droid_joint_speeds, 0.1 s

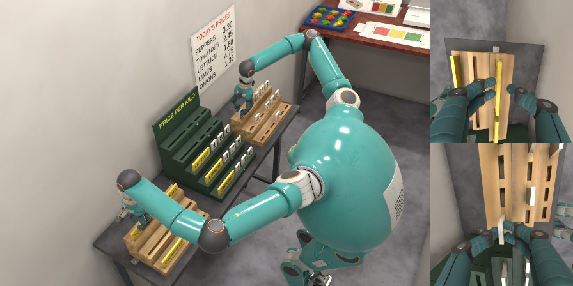R joints 133 72 -101 110 104 -74 -118, 506 -190 157, 15 -1 -99, -99 0 -15, 3, tips 0 -10 145, 12 10 147, -12 10 146. L joints 83 98 -52 82 -81 89 7, 513 526 175, 15 0 -99, 99 -1 15, 18, tips 0 18 145, 12 -17 147, -12 -17 146. Torso joints 416. Base. Camera -150 945 1191, 43 -59 -68, -85 -53 -7

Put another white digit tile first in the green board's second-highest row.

[0.11, -0.04, 0.13, -0.16, 0.16, -0.22, -0.08, 1.00, 0.000, 0.000, 0.000, 0.000, 0.000, 0.000, 0.000, 0.000, 0.000, 0.00, 0.00, 0.00, -0.01, 0.00, 0.00, -0.01, 0.86, 0.000, 0.000, 0.000, 0.000, 0.000, 0.000, 0.000, 0.000, 0.000, 0.000, 0.000, 0.000, 0.00]
